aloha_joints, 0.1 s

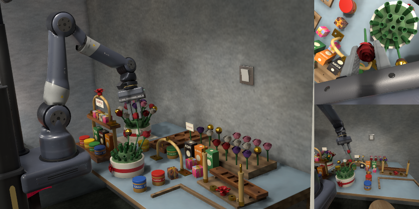R joints 5 17 106 -21 62 -42, 387 -100 1070, -7 -32 -95, -75 64 -16, 27. Torso joints 575. Base. Camera -514 -1550 1557, 56 79 -25, 81 -59 -7
[0.088, 0.291, 1.847, -0.373, 1.075, -0.736, 0.25, 0.575, 0.000, 0.000, 0.000]

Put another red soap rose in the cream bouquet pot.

[-0.086, 0.287, 1.924, -0.418, 1.055, -0.554, 0.21, 0.575, 0.000, 0.000, 0.000]
